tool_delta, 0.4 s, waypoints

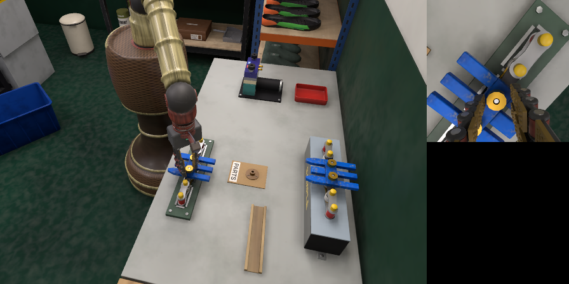R -85 744 615, 0 100 0, -88 0 -48, 34. Base. Camera 1623, 0 72 70, 100 0 0

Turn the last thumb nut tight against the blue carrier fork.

R502499494500500488500 B500500500
